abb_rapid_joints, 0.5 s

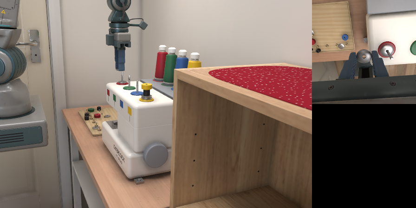R joints 23 5 20 121 -2 54 -3, 437 -28 976, 0 0 -100, 1 -100 0, 29. Torso joints 449. Camera 114 -1116 1160, 38 88 -27, 92 -39 2
MoveAbsJ [23.2,5.4,19.9,120.9,-2.0,53.8,-2.7], vmax, fine, tool0;
g_MoveTo 28.9;
Set_torso [449.1];

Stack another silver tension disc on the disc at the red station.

MoveAbsJ [27.6,4.1,15.9,119.2,-1.4,56.7,-11.4], vmax, fine, tool0;
g_MoveTo 1.1;
